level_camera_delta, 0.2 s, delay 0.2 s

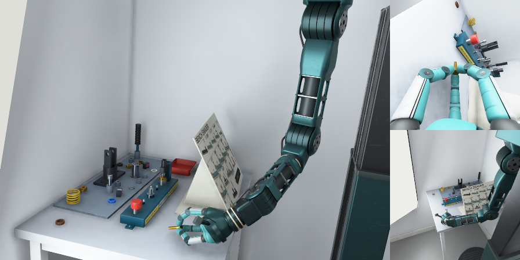R 3 524 908, -78 39 49, 28 -47 84, 8, tips 0 -10 152, 11 6 152, -12 7 152. Base. Camera 563, 2 25 97, 100 -8 0

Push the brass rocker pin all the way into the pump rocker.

R500514500500498500513t499522487i468487476m533483473 B500500500
